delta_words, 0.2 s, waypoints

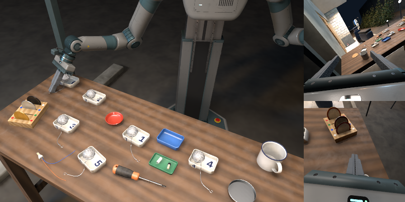R -503 800 982, -48 77 -42, -67 -1 75, 1. L 683 532 792, -61 19 -77, -69 34 63, 128. Base. Camera 817, 0 67 75, 100 0 0

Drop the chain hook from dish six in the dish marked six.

R right 0 tipaway 0 open 4 L right 0 B500500500
